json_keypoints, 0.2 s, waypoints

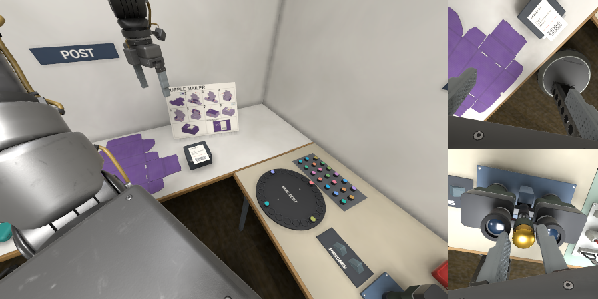R 366 -382 1067, 0 0 -100, -9 -100 0, 33. L 372 529 1269, 0 0 -100, 0 -100 0, 110. Base. Head 37 44. Camera 116 50 1464, 58 44 -69, 60 -80 0
{"right": {"points": [365.9, -382.6, 1187.2, 368.3, -355.4, 1067.3, 363.5, -408.7, 1067.0]}, "left": {"points": [371.5, 528.8, 1388.9, 371.5, 463.7, 1268.9, 371.6, 593.7, 1268.8]}, "base": [0.0, 0.0, 0.000], "head": [0.648, 0.765]}

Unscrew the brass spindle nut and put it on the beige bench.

{"right": {"points": [366.3, -382.9, 1187.4, 367.1, -371.9, 1067.5, 365.2, -392.3, 1067.4]}, "left": {"points": [371.6, 529.0, 1388.8, 371.6, 464.0, 1268.8, 371.6, 594.0, 1268.7]}}
